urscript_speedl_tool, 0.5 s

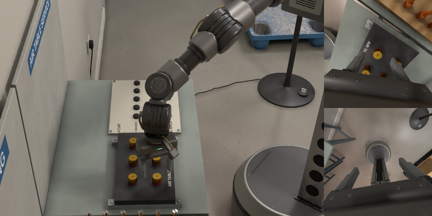R 426 851 1984, 0 100 0, 60 0 80, 110. L -10 1143 1122, 0 100 -1, -94 0 -33, 70. Camera 2088, 0 63 78, 100 -1 0

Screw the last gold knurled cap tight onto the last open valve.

speedl(in_tool([0.000, 0.000, 0.000, 0.00, 0.00, 0.00]), a=5) # right
rq_move(0) # right
speedl(in_tool([-0.030, -0.119, -0.153, 0.00, -0.02, -0.87]), a=5) # left
rq_move(92) # left
